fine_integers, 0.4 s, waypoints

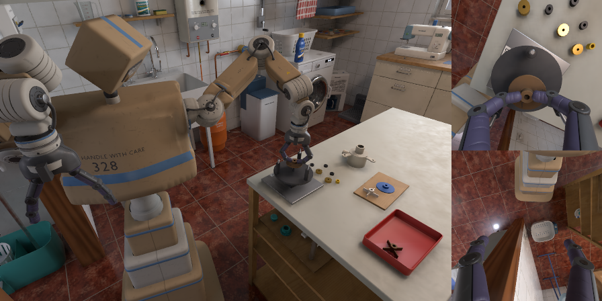R 336 -83 335, 0 0 -100, 0 100 0, 126, tips 0 -74 146, 0 74 147. L 101 595 111, 0 0 -100, 67 75 0, 14, tips 0 16 130, 0 -15 131. Base. Camera 786 121 702, -80 23 -55, 30 95 -5
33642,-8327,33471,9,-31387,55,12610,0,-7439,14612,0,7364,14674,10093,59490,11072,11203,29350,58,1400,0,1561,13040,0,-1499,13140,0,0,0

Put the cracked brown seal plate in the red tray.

33634,-8362,33466,10,-31391,48,12610,0,-7436,14613,0,7361,14675,10163,59426,13134,11204,29343,41,26,0,-982,10821,0,2272,9325,-14,-8,-1
